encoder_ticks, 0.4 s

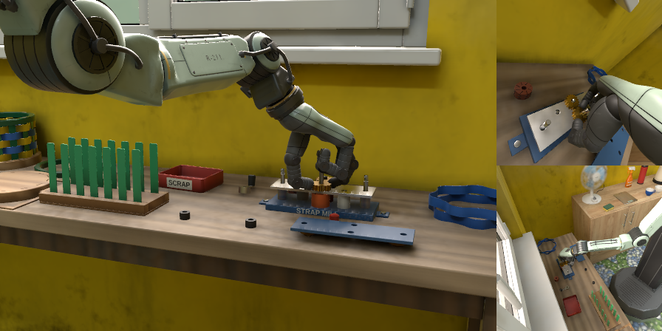R joints 31 20 72 -27 -64 48, 580 -384 40, 1 -2 -100, 29 -96 2, 13, tips 23 34 128, 23 79 131, 8 54 75, -14 51 68. Torso joints 698. Camera -351 -340 304, 97 9 -23, 9 -100 0
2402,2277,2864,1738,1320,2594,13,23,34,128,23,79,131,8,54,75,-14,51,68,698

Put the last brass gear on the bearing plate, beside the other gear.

2403,2277,2865,1738,1319,2594,15,23,33,128,23,80,131,8,53,76,-13,50,68,698
